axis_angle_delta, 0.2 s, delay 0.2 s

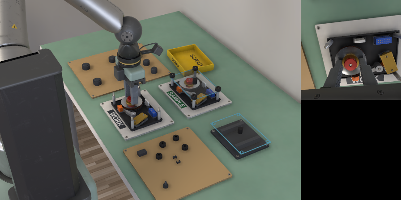R 232 -351 847, 0 0 -100, -100 3 0, 33. Base. Camera -770 95 1657, 71 -36 -60, -46 -89 -2

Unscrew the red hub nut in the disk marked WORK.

position: 0.0 0.0 0.0; rotation: 0.00 0.00 1.00 17.3; gripper: 2.0
